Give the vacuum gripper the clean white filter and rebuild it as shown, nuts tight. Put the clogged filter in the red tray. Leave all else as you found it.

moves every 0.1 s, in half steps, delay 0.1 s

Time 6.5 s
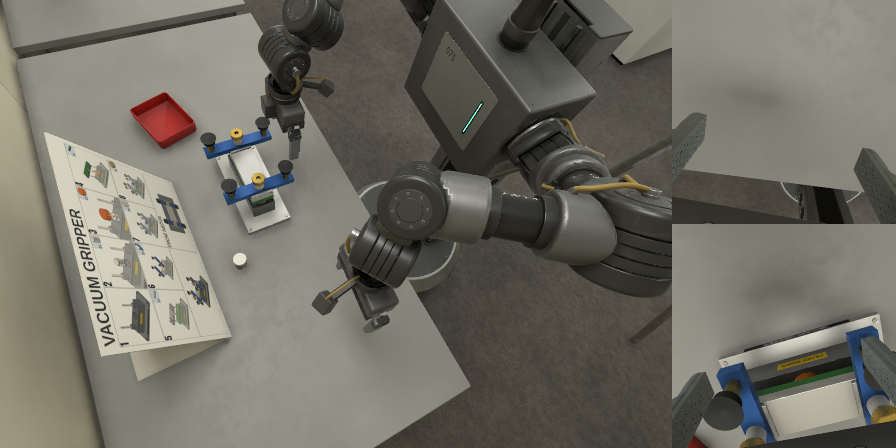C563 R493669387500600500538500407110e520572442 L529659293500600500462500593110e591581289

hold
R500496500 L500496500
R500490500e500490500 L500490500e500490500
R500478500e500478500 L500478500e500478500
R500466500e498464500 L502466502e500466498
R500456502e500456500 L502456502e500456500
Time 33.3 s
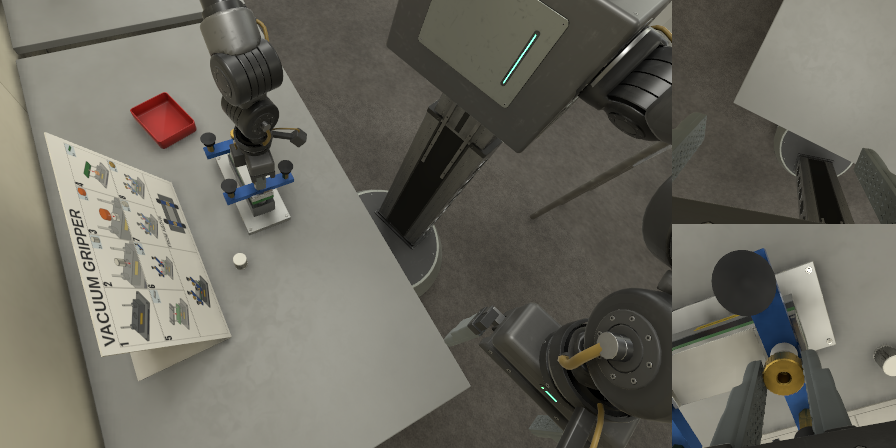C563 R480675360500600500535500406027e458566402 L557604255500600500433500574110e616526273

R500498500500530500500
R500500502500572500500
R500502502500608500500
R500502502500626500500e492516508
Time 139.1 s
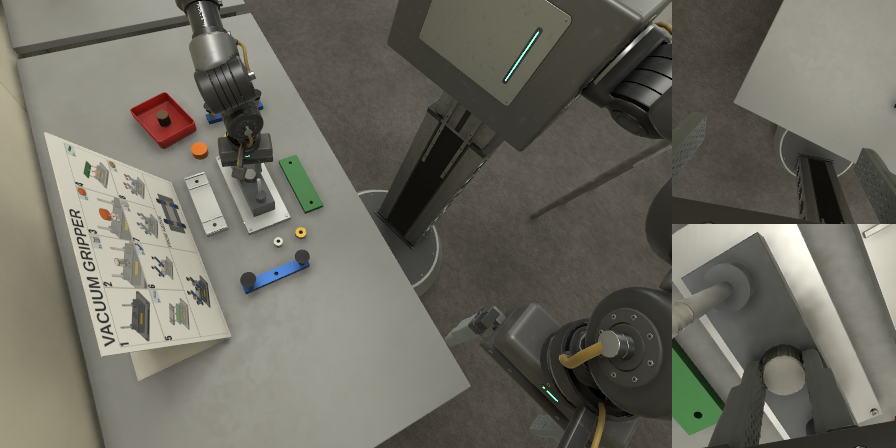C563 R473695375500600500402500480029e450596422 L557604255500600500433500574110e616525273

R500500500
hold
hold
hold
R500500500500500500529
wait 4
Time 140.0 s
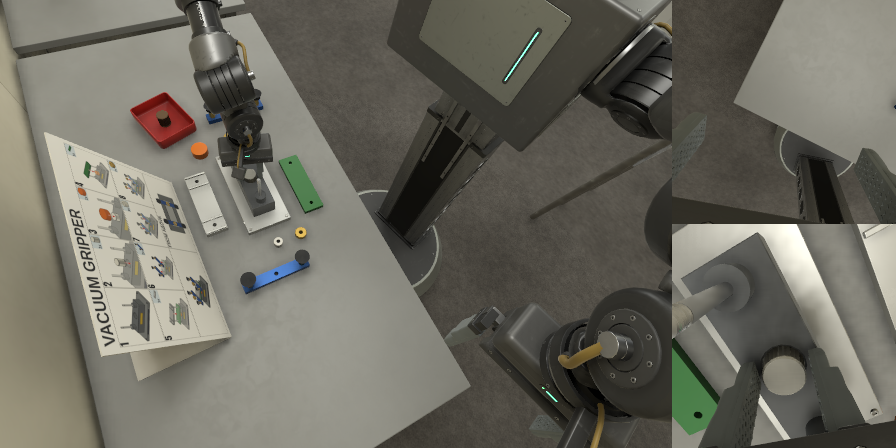C563 R473695375500600500402500480044e450596422 L557604255500600500433500574110e616525273

R500500500
R500494500
R500478500
R496462500
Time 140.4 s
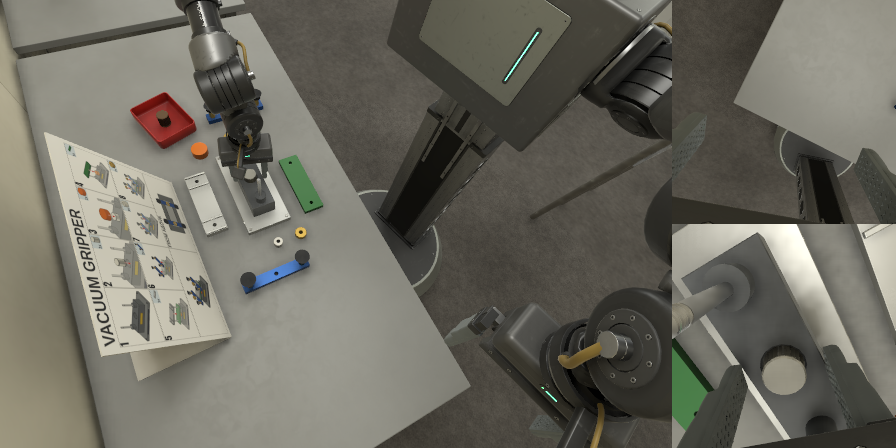C563 R473694375500600500402500480058e450595423 L557604255500600500433500574110e616525273

R482454495
R460462492
R429478490
R408496495
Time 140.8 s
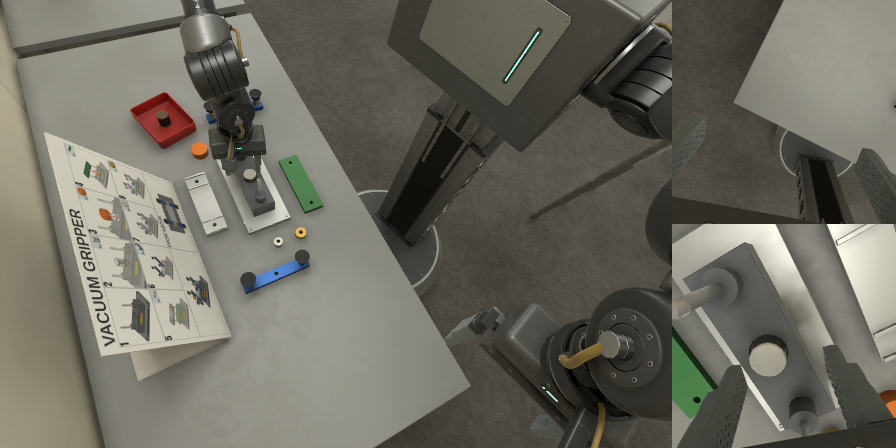C563 R466686374500600500402500480058e449590425 L557604255500600500433500574110e616525273

R394512506
R397524525
R408534549
R425538566
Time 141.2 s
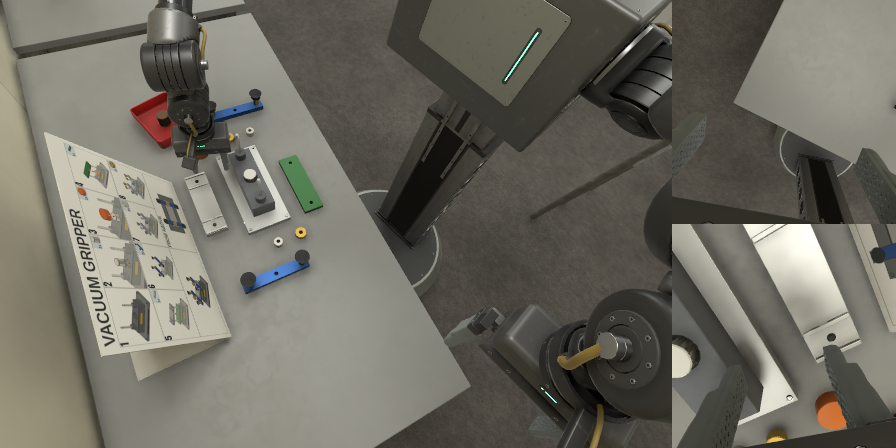C563 R447690377501600501402501480058e448591430 L557604255500600500433500574110e616525273

R442538583
R461534588
R474532583e498506568
R486524569
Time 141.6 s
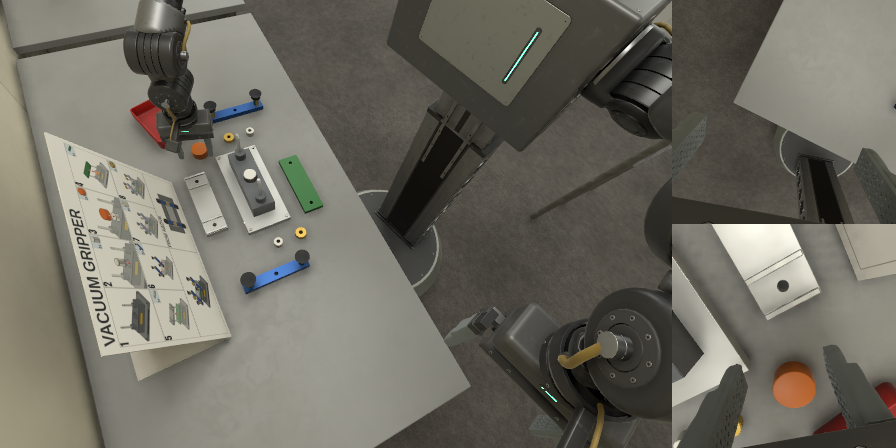C563 R438697393501600500402501480058e447593443 L557604255500600500433500574110e616526273

R493516548
R498508532
hold
hold
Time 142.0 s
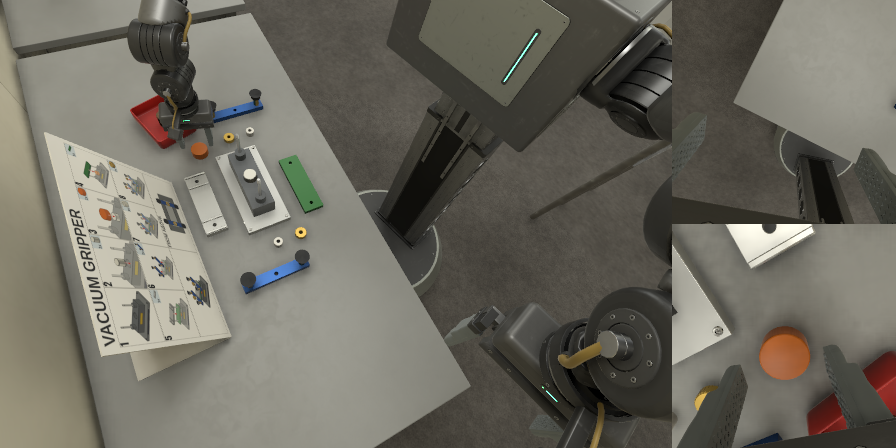C563 R437699401500600500402500480058e447594449 L557604255500600500433500574110e616526273

R500500500
hold
R500502500
R500512500
R500526500
R500534500
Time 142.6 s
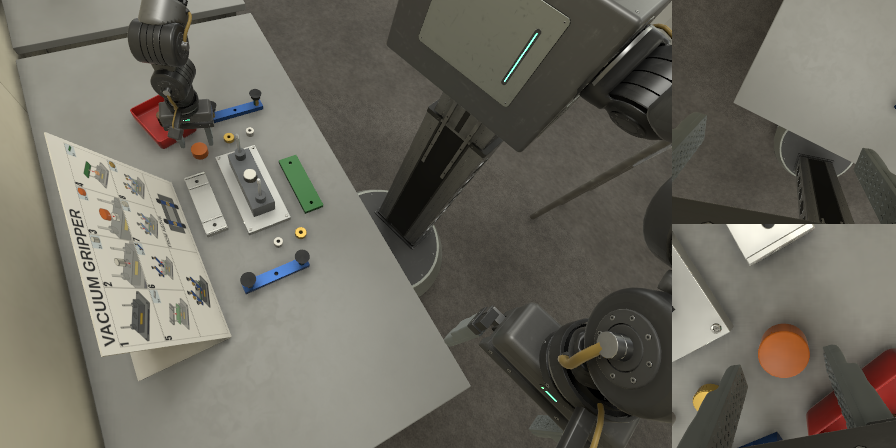C563 R437700401500600500402500480058e447594448 L557604255500600500433500574110e616526273

R502536500
R500530500
R502526500
R500516500
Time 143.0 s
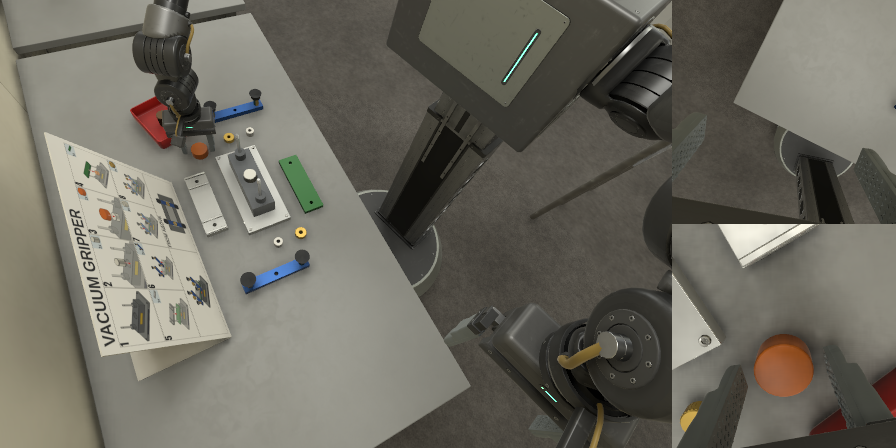C563 R437707401501600501402501480058e448598446 L557604255500600500433500574110e616526273

hold
hold
hold
R500498500498500500477
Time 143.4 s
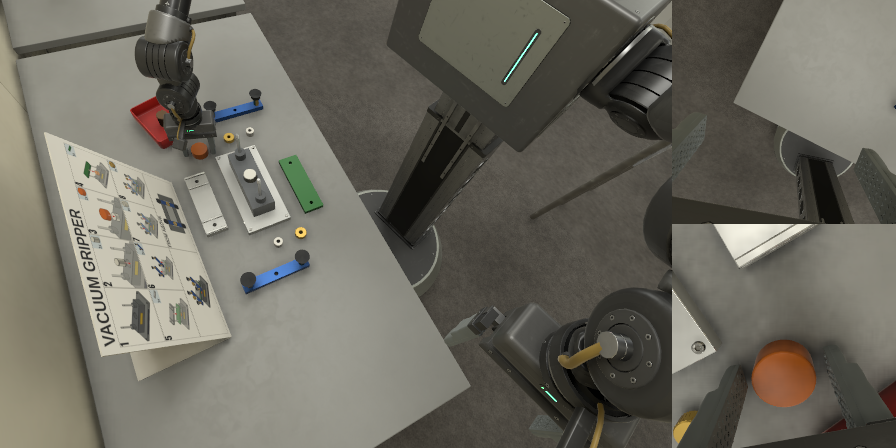C563 R437709401500600500402500480058e448600446 L557604255500600500433500574110e616526273

hold
hold
hold
hold
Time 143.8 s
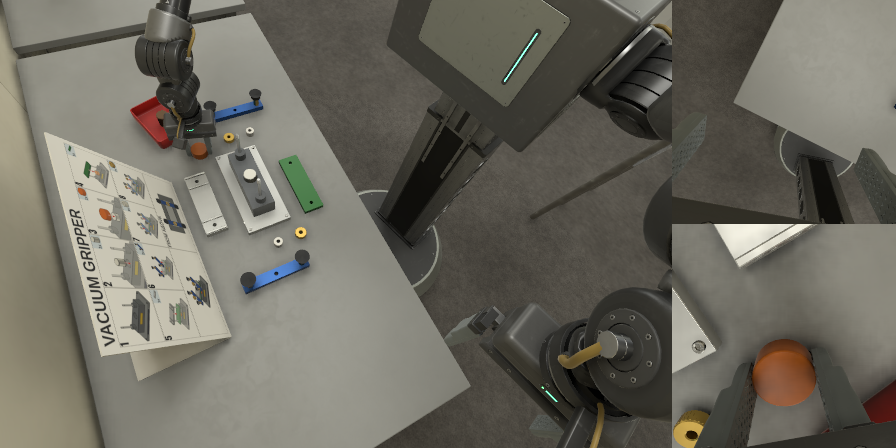C563 R437709401500600500402500480041e448599447 L557604255500600500433500574110e616526273

hold
R502494498500500500492
R501476488
R504458468
R511446437
R523442413502500500500
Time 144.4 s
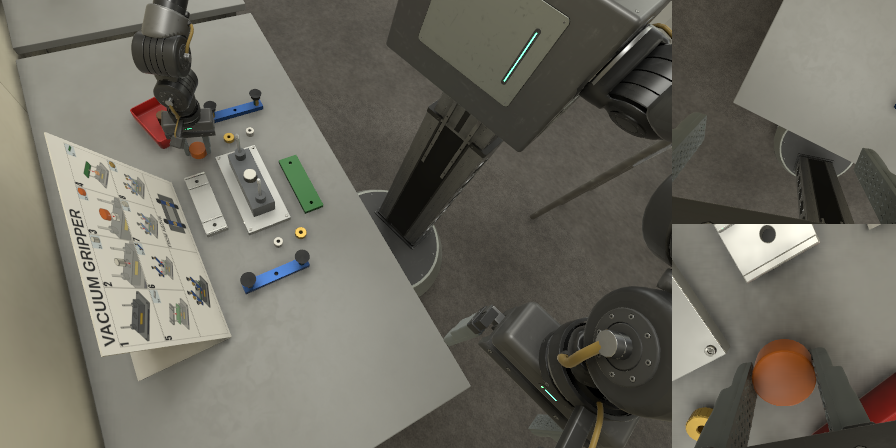C563 R438702395500600499402500480041e447596444 L557604255500600500433500574110e616526273

R537440400
R555444405
R576450422e507476436
R593456445e505476450
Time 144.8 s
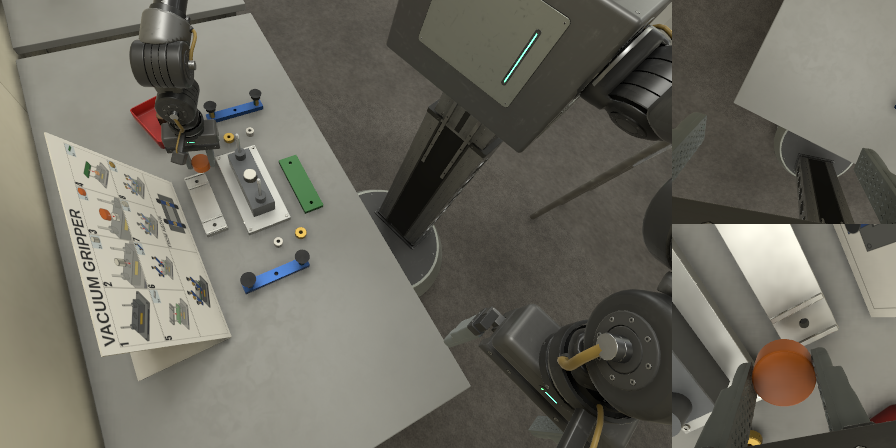C563 R445693379500600500402500480041e448593433 L557604255500600500433500574110e616526273

R605464470
R608476490
R592488503
R571500510
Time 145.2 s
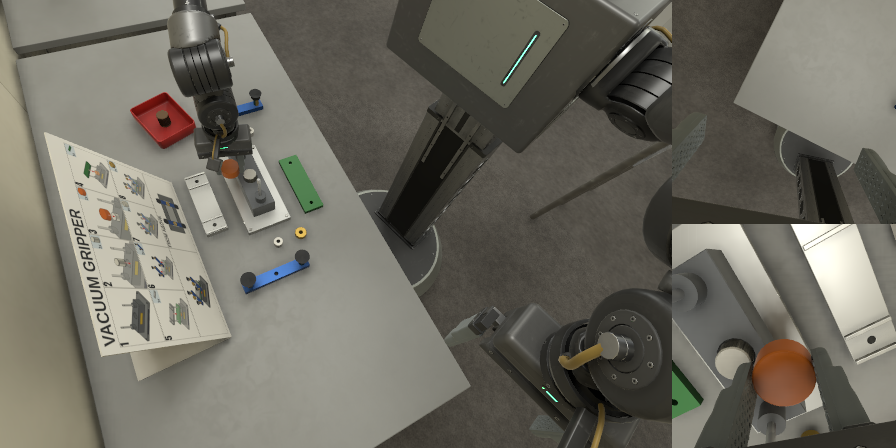C563 R465686373500600500402500480041e449589425 L557604255500600500433500574110e616526274

R545512510
R524512507
R510510503
hold
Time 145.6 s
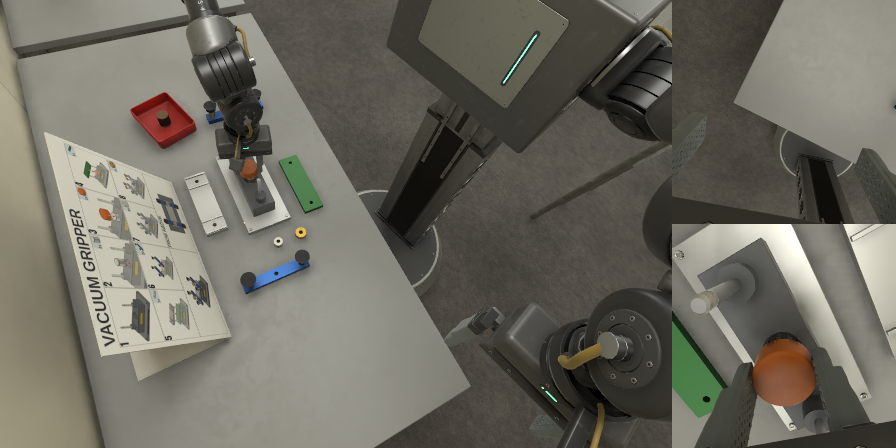C563 R473688375500600500402500480041e449592423 L557604255500600500433500574110e616526274

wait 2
R500500500
R500504500
R500506502
R500510502
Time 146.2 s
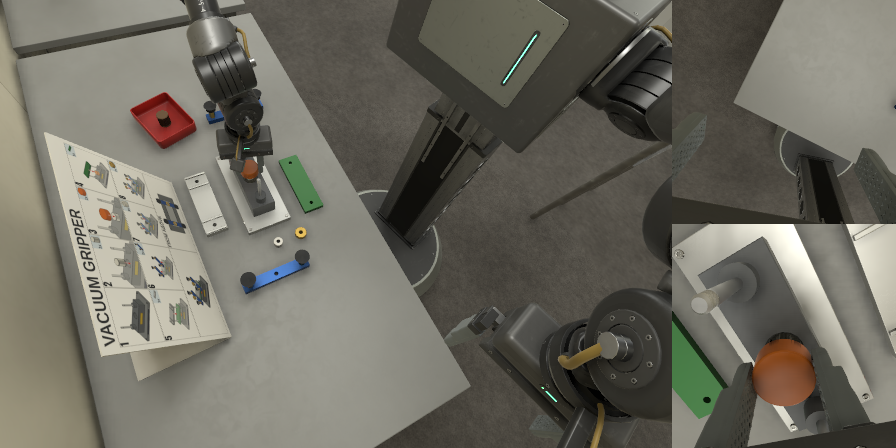C563 R473689375500600500402500480041e449592423 L557604255500600500433500574110e616526274

R500512502
R500512500
R500512500
R500512500
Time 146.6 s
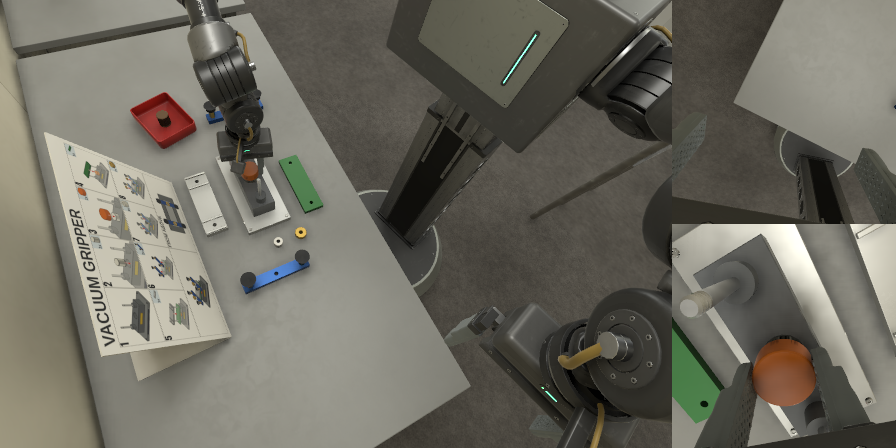C563 R473691375500600500402500480041e449593423 L557604255500600500433500574110e616526274

R500514502
R500512500
R500512500
R500512500
